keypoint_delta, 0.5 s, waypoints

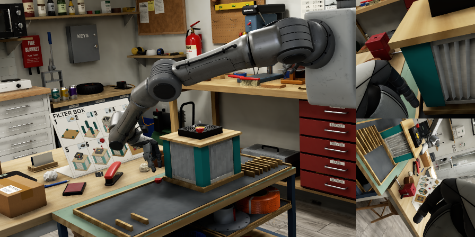R 503 275 2175, -39 82 41, -77 -4 -64, 25, tips 14 22 134, 16 80 135, 7 47 80, -11 43 71. L -121 539 1687, 26 96 -11, -40 1 -92, 17, tips 15 -27 134, 16 -74 135, 7 -47 81, -11 -43 71. Base. Camera 617, -1 21 98, 100 7 0

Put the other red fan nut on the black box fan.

R500500500504500503497500497t500500500i500500500m500500500r500500499 L500548499501501507497501498t500500500i500500500m500500500r500500500 B500500500
